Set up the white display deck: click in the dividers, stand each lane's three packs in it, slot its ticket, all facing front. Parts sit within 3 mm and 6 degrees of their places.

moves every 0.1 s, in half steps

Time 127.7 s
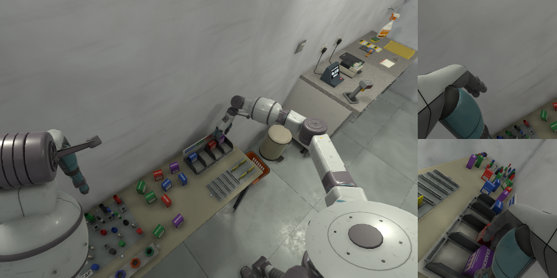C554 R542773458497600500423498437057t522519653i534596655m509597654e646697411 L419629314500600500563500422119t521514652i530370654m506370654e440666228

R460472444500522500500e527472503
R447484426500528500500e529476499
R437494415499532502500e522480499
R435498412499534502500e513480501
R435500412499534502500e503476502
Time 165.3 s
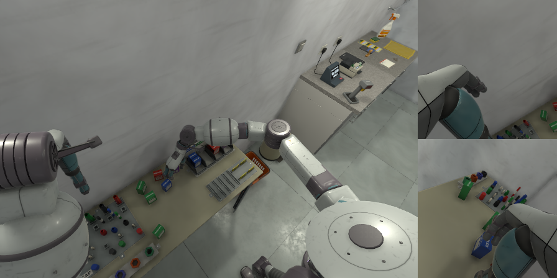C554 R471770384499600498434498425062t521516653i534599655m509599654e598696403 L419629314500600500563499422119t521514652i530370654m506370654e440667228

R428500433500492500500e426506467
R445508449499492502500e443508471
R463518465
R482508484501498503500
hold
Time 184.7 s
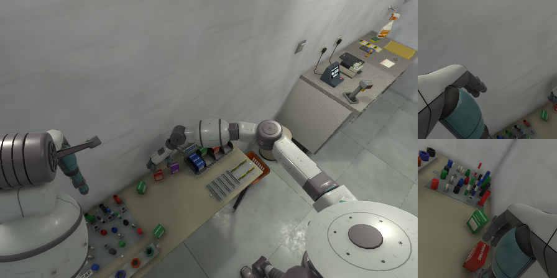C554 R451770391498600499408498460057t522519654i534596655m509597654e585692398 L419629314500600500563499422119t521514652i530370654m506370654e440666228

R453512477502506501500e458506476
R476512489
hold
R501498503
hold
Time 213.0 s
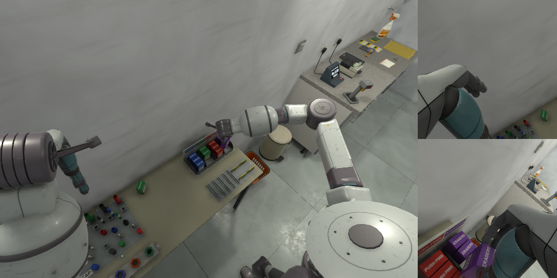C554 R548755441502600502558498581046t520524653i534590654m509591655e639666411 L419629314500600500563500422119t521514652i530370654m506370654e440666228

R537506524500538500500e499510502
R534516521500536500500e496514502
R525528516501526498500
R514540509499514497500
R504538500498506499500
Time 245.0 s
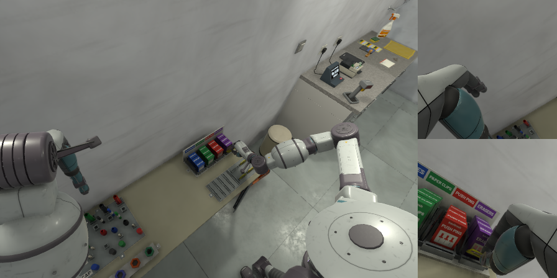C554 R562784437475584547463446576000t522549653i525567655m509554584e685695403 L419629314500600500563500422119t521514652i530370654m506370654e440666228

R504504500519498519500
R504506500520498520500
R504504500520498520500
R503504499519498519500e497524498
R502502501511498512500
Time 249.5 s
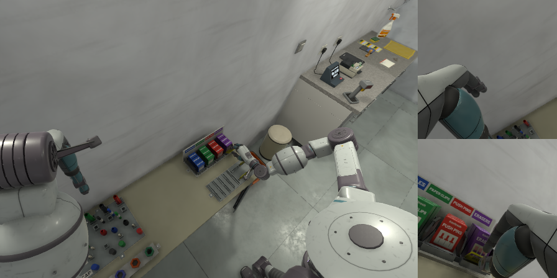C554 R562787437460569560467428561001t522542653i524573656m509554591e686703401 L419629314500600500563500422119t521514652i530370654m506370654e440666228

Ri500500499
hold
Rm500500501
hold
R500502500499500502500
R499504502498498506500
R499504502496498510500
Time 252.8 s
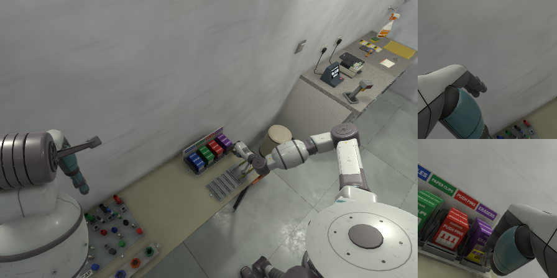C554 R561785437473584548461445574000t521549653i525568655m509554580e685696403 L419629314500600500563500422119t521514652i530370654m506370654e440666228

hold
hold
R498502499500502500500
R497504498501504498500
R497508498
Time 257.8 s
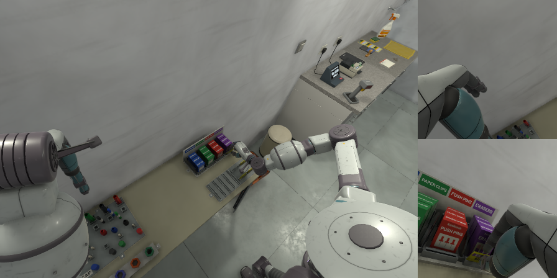C554 R561787438471584546473447580000t522544653i524573655m509555593e684698403 L419629314500600500563500422119t521514652i530370654m506370654e440666228

R494492498502536501500e443514519
R495494497502536501500e436514519
R494494498502536501500
R492498497502538501500
R491500499502538501500
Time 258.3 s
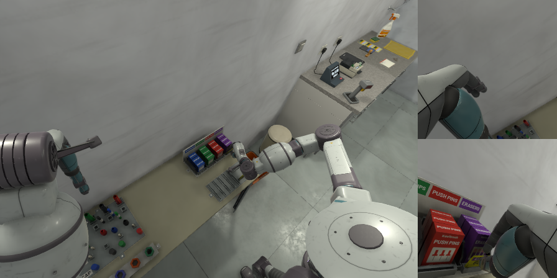C554 R560786438485583554501446584000t522544653i524573655m509555593e670703407 L419629314500600500563500422119t521514652i530370654m506370654e440666228

R491500499500538500500e430524510
R491500499500538500500e428522509
R487498499500536500500
R483500497500536500500
R484498495500536500500
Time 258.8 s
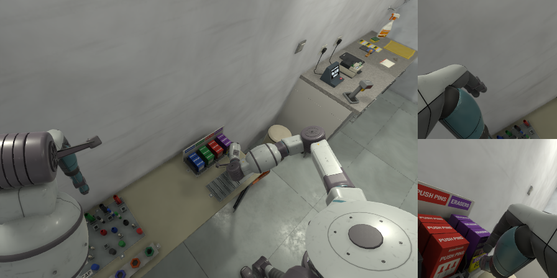C554 R558785437500583556526446580000t522544653i524573655m509555593e653710408 L419629314500600500563500422119t521514652i530370654m506370654e440666228

R489500495499524497500
hold
hold
hold
hold
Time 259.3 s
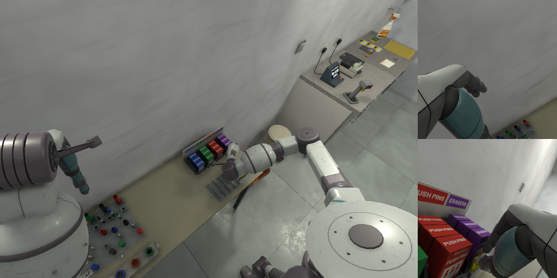C554 R557785436507583555533446577000t522544653i524573655m509555593e647713408 L419629314500600500563500422119t521514652i530370654m506370654e440666228

hold
R502508501506500506500
R505516503511500509500e502510497
R506518502509500508500e499508497
R502508501
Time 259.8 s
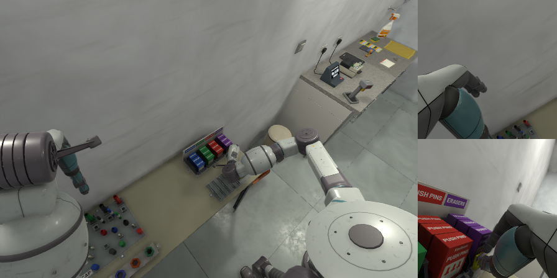C554 R557788437503581559536444574000t522544653i524573655m509555593e647714407 L419629314500600500563500422119t521514652i530370654m506370654e440666228

R502504497
R503500495
R503496495
R501492498
R498488503
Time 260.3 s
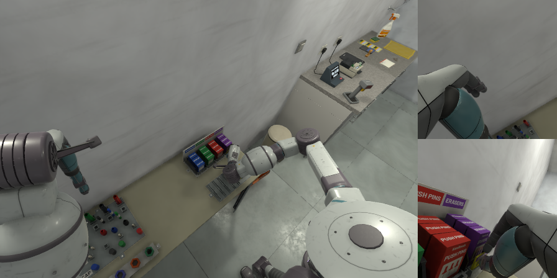C554 R558787436503580559536444574000t522544653i524573655m509555593e648714407 L419629314500600500563500422119t521514652i530370654m506370654e440666228

R496486507
hold
hold
hold
R506484494t500499500i500501500
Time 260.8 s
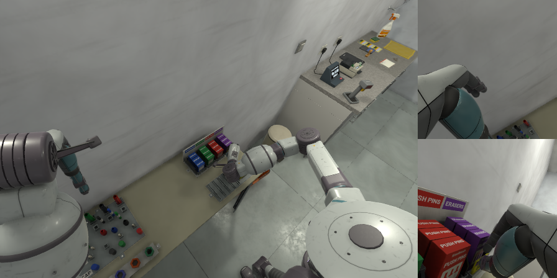C554 R557785437503580559536444574000t522544653i524573655m509555593e648713408 L419629314500600500563500422119t521514652i530370654m506370654e440666228

R513470487500498500500t500495500i500504500
R518470483496490500500
R521484485488482500500i499503500e551470502
R525492487484476499500e567464500
R528496489482474498500e577464494
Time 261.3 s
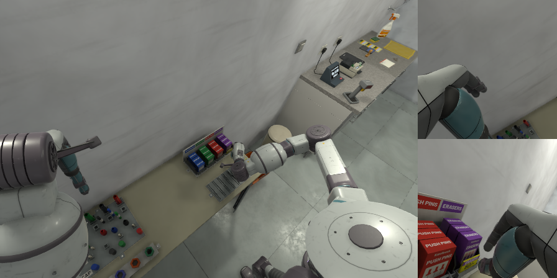C554 R562780433497584554527449581006t521539653i523577655m509555593e659707408 L419629314500600500563500422119t521514652i530370654m506370654e440666228

R529498488481470497500e585466490
R527498487481470497500e587464486
R528500485481470497500e584466482
R527496487482468495500
R527500487481468493500
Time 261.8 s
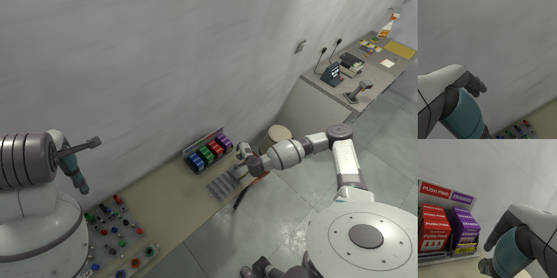C554 R569780429488593535498464593006t521539653i523577655m509555593e680699404 L419629314500600500563500422119t521514652i530370654m506370654e440666228

R526498486481468493500
R525498487481470493500
R526498486482470491500
R525500487483468489500
R525500487484468488500
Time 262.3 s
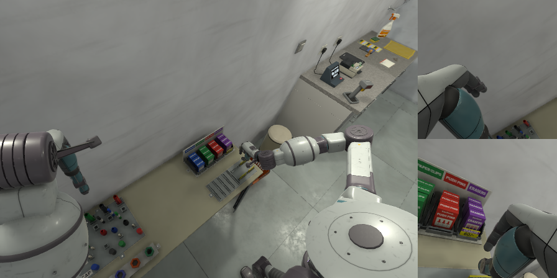C554 R575780425489598519473479594006t521539653i523577655m509555593e697692398 L419629314500600500563500422119t521514652i530370654m506370654e440666228

R522500488486472489500
R521500490488474490500
R517508492491480492500e522484488
R510512495494486494500
R504508498497492498500
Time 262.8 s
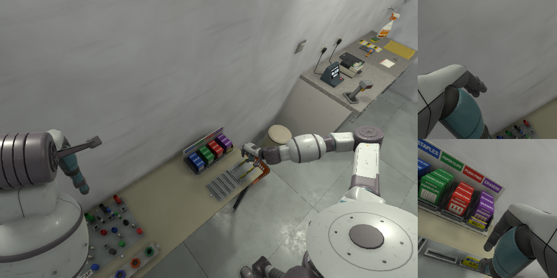C554 R580782421495600508451491587006t521539653i523577655m509555593e704688394 L419629314500600500563500422119t521514652i530370654m506370654e440666228

R503504499
hold
hold
R497514501498500499500
R497528501497500498500
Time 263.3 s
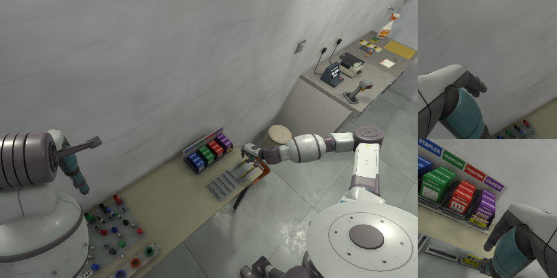C554 R580783421495600507451491587006t521539653i523577655m509555593e704689394 L419629314500600500563500422119t521514652i530370654m506370654e440666228

R498534499
R500530500
R500518500
hold
hold
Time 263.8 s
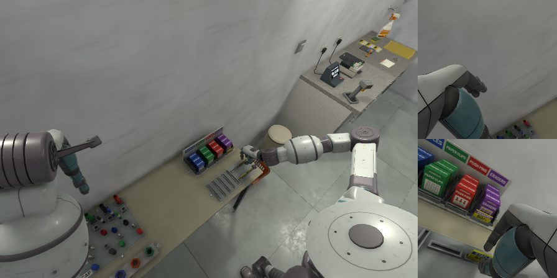C554 R580789421496600506451493587006t521539653i523577655m509555593e702691395 L419629314500600500563500422119t521514652i530370654m506370654e440666228

hold
Rt500501500i500497500
Rt500504500i501494500
hold
Rt500504500i501494500
Rt500504500i501494500
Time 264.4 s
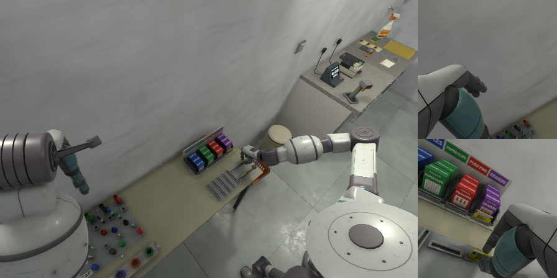C554 R580789421496600506451493587001t522542653i524572655m509555593e702691395 L419629314500600500563500422119t521514652i530370654m506370654e440666228

Ri501494500
Rt500504500
Rt500504500
Rt500502499i500496498
R500502500t500505498i501492497m500500497
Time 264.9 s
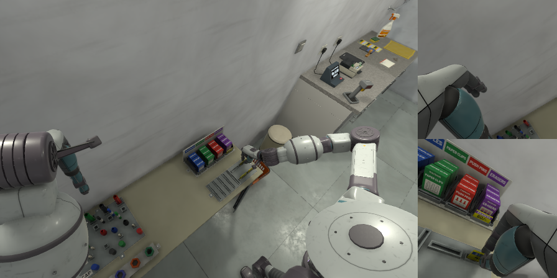C554 R580789421496600506451493587000t522546653i525567656m509555593e702691395 L419629314500600500563500422119t521514652i530370654m506370654e440666228

Rt501508497i502489496m500499496
hold
R500498500m500500496
R498486499i501491497m500500496
R497474498m500500496
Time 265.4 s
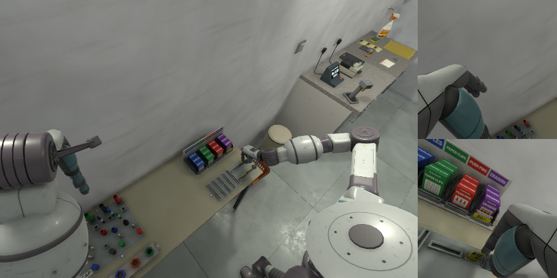C554 R580788421496600506451493587000t522546653i526565655m509554587e703691395 L419629314500600500563500422119t521514652i530370654m506370654e440666228

R484468492503500502500m500500496
R465472485507500504500
R439486476512500507500m500500496e454506528
R420498469514500511500e430516536
R408504466515500514500m500500497e419526539
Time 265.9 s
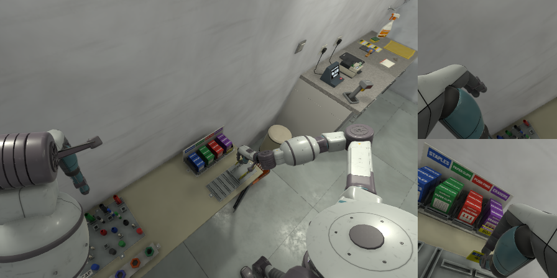C554 R568783417490599513452484586000t522546653i525565655m509554581e694692399 L419629314500600500563500422119t521514652i530370654m506370654e440666228

R405504463516500515500e411534536
R406506462518500513500m500501498e406538533
R404502461518500513500e404540529
R404504461516500515500e398544523
R406506462516500515500e397546517
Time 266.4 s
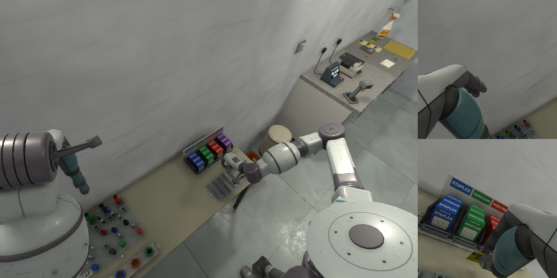C554 R543783407478594527455465582000t522546653i525565655m509555579e669701407 L419629314500600500563500422119t521514652i530370654m506370654e440666228

R406504462519500515500e395546512
R408504463519500515500e391546504
R414506467517502511500e397544499
R426506475517504506500e403538496
R450506485514504500500
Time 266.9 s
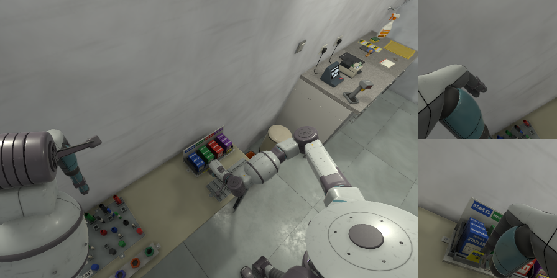C554 R519784399469585542460449576000t522546653i525565655m509555579e642712408 L419629314500600500563500422119t521514652i530370654m506370654e440666228

R475506494510506495500
R492500502508504495500
hold
R502500501
hold
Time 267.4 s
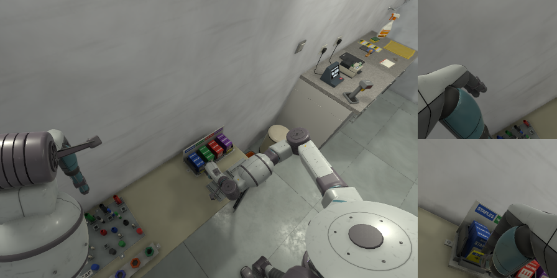C554 R516785399473584547461445574000t522546653i525565655m509555579e635714407 L419629314500600500563500422119t521514652i530370654m506370654e440666228

hold
R497504498499506497500
R495506497499510497500
R495508497499508497500
R498510499
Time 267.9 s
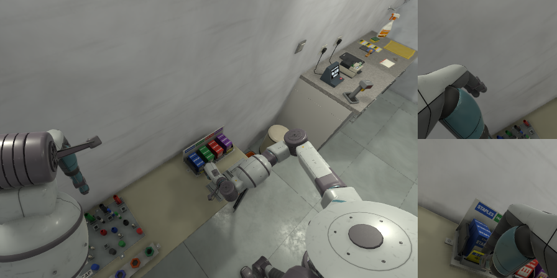C554 R516786398476584548463446576000t522546653i525565655m509555579e632716407 L419629314500600500563500422119t521514652i530370654m506370654e440666228

R498508499
R498508499
R497508498
R495508497499500502500
R496506500497498505500
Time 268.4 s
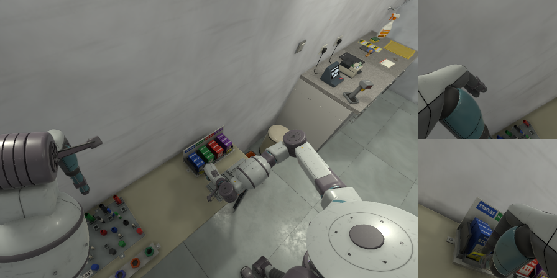C554 R515787398476584548464446576000t521546653i525565655m509555579e631718406 L420629314500600500563500422119t521514652i530370654m506370654e440666228

R501508503493494507500e519494503
R505506508491492511500
R505504510490490512500
R504504509
R501502506499498502500
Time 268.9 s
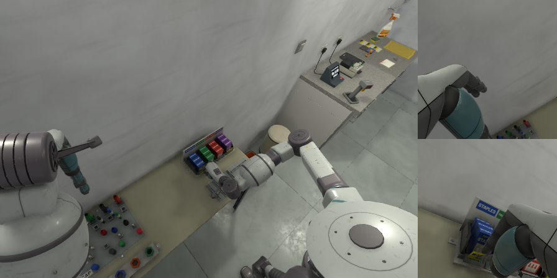C554 R516788399467585541464448577000t521546653i525565655m509555579e639716407 L420629314500600500563500422119t521514652i530370654m506370654e440666228

hold
hold
hold
hold
Rt502507498i501494498
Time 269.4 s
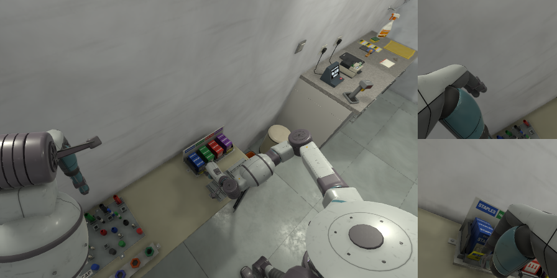C554 R516788399467585542464448577000t521546653i525565655m509555579e639716407 L419629314500600500563500422119t521514652i530370654m506370654e440666228

Rt500502499i500498499
Rt500499500i500501500
hold
R499500502t500499500i500501500
Rt500499500i500501500
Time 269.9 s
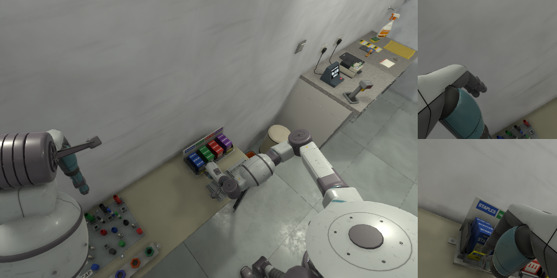C554 R516788399467585542464448577000t521544653i525567655m509555579e639716407 L419629314500600500563500422119t521514652i530370654m506370654e440666228

Rt500497500i499503500
Rt500497500
Ri500503500m500500501
Rt501500500i500504500m500501505
Rm500499505
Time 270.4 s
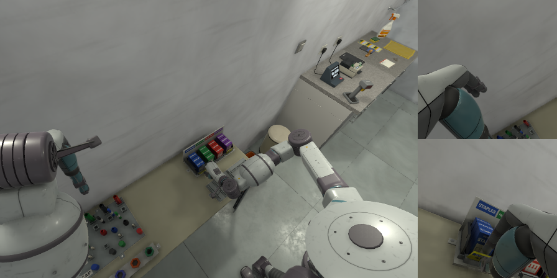C554 R515788399467585542464448577001t521541653i525570655m509555580e639716407 L419629314500600500563500422119t521514652i530370654m506370654e440666228

Rt500502500m500499509
Rm500500507
Rm500500507
Rm500500505
hold
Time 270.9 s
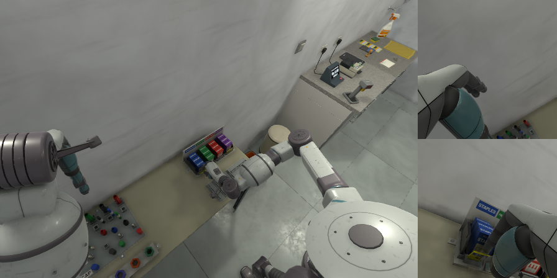C554 R515788399467585542464448577000t521543653i524573655m509554591e639716407 L419629314500600500563500422119t521514652i530370654m506370654e440666228

R503498499500494500500
R504496500502486501500
R506494502505476503500e539478506
R504492500507470504500
R505492503507466504500
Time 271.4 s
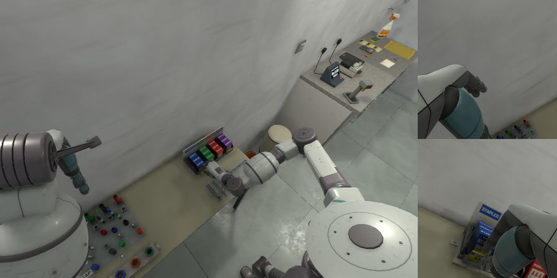C554 R516787399460583539453445569000t521543653i524573655m509554593e645713408 L419629314500600500563500422119t521514652i530370654m506370654e440666228

R503494502504466505500e553472503
R504498505505466503500
R504498505507464504500
R506502506507464504500
R505500508505464503500e542482498
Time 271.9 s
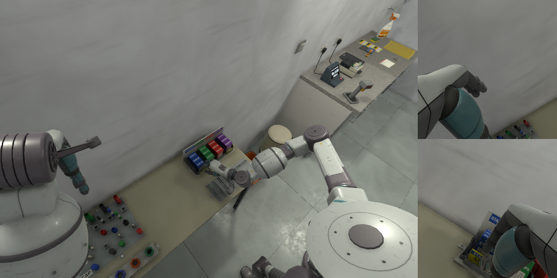C554 R516786400447579530437440549000t521543653i524573655m509554593e658708408 L419629314500600500563500422119t521514652i530370654m506370654e440666228

R504500509504466500500e536478499
R504500509503466499500e535482496
R506500513501464498500e536486495
R510498514501466498500
R510500511501480498500
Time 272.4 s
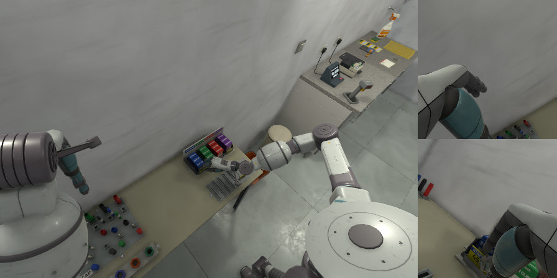C554 R517786402441579515425439525000t521543653i524573655m509554593e667703407 L419629314500600500563499422119t521514652i530370654m506370654e440667228

hold
R500500500498498499500
hold
hold
hold
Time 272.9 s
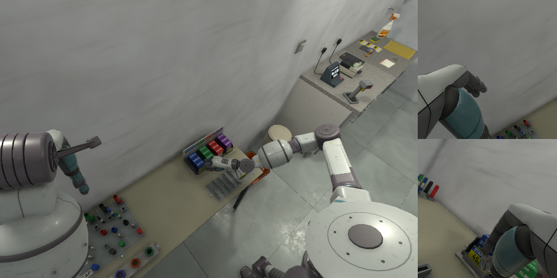C554 R518786403441580513424440523000t521543653i524573655m509554593e669703407 L419629314500600500563500422119t521514652i530370654m506370654e440666228

hold
hold
hold
hold
R504484493t500497501i499503500
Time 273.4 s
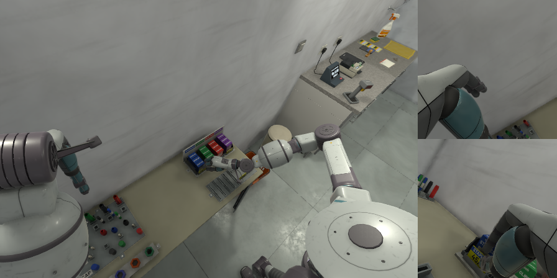C554 R518786403441580513424440523000t521543653i524573655m509554593e669703407 L419629314500600500563500422119t521514652i530370654m506370654e440666228

R515470488500502500500t500496501i499505500
R529470488499508494500
R545484488498516489500e518452502
R560490491495524482500e516446501
R569496492492528479500
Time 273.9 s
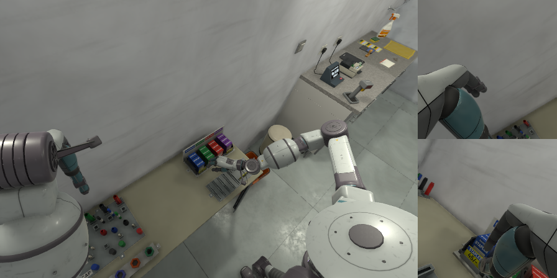C554 R527780400448584517423445532006t521540654i523577655m509554593e674694407 L419629314500600500563500422119t521514652i530370654m506370654e440666228

R574498492491530477500e531472491
R575498493491532477500e540482490
R578498493488532478500e536486487
R578498493488532478500e542494486
R575498493487532480500
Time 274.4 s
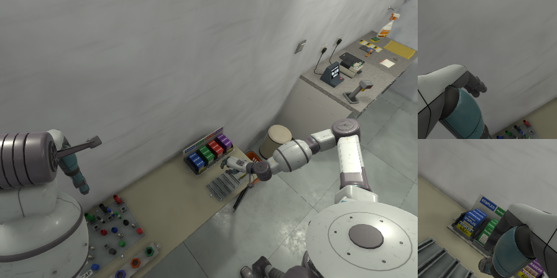C554 R548780398470593520427464558006t521539654i523578655m509554593e684689404 L419629314500600500563500422119t521514652i530370654m506370654e440666228

R575500493485532479500
R576498496484532480500
R576498496483530482500
R570498497485530483500
R564500500485528486500e524486489
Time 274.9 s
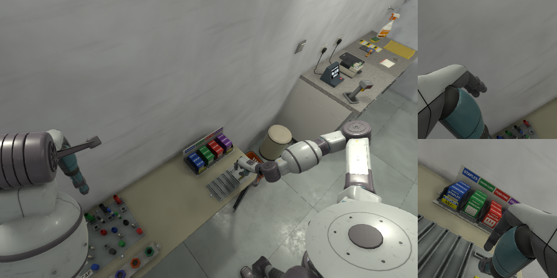C554 R567780397488598513440482578006t521539654i523578655m509554593e693687400 L419629314500600500563500422119t521514652i530370654m506370654e440666228

R548508499488520490500
R533512500491514492500
R517510499494508494500
R506504502
hold
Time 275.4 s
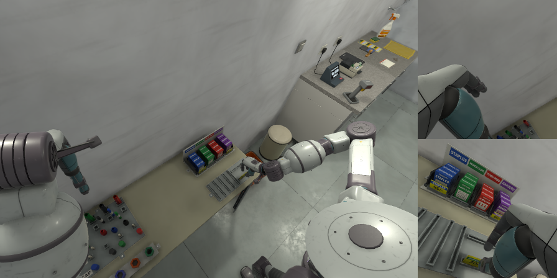C554 R577782396496600505451493587006t521539654i523578655m509554593e696686398 L419629314500600500563500422119t521514652i530370654m506370654e440666228

hold
R498514499502500501500
R498528499503500502500
R499536497
R500532500
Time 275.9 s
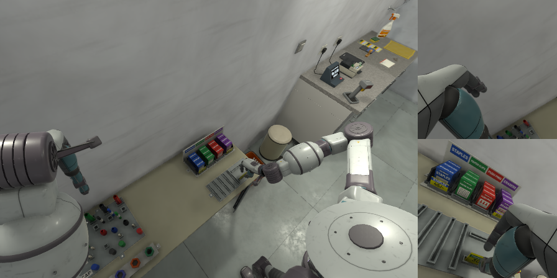C554 R577786396495600507451492587006t521539654i523578655m509554593e695688399 L419629314500600500563500422119t521514652i530370654m506370654e440666228

R500518500
hold
R500500500
hold
Rt500504500i500498500
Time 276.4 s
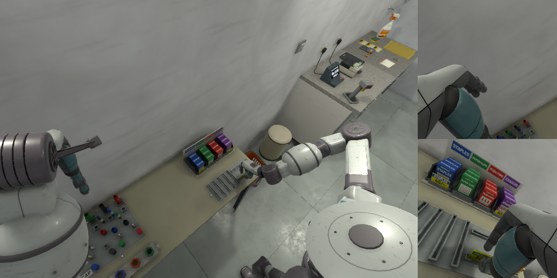C554 R577789396495600507451492587006t521539654i523578655m509554593e694690399 L419629314500600500563500422119t521514652i530370654m506370654e440666228

Rt501507500i501495500
Rt501507500i501495500
Rt500507500i500494500
Rt500506500i501495500
Rt500505500i501494500
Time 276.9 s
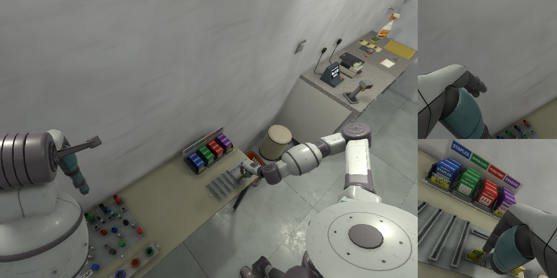C554 R577789396495600507451492587000t521548654i524571655m509554593e694690399 L419629314500600500563500422119t521514652i530370654m506370654e440666228

R500498500t500502499i501496500
R500486500t500505498i500495498m500500499
R497474501t501509497i501492497m500500496e503484499
R482470505505500503500t501512496i501491496
R462474511510500506500m500500496
